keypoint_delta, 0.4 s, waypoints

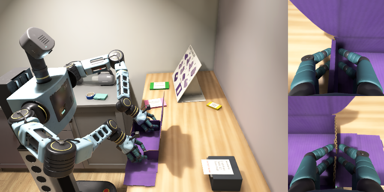R -77 761 731, 62 78 -5, -9 0 -100, 11, tips 19 -13 130, 19 14 131, -19 13 131, -19 -13 130. L -9 762 949, 70 71 -4, -8 2 -100, 12, tips 19 13 128, 19 -16 130, -19 -16 130, -19 13 127. Base. Camera 1643, -5 51 86, 100 9 0

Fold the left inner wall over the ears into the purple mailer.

R499500501502500511500500487t500493500i500505500m500506500r500494501 L500499503502496500502497491t500501500i500500500m500500500r500499500 B500500500
